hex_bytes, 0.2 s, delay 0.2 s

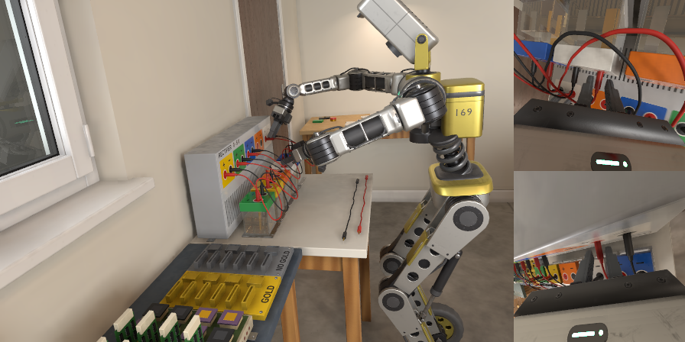R 23 362 1712, -52 82 -25, 26 42 87, 22. L 69 437 1557, -67 43 61, -67 0 -74, 22. Base. Camera 579, -3 29 96, 99 11 0

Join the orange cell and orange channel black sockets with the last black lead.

6D38016D573584D907CC38778BA62E8529378DDCDC800800800
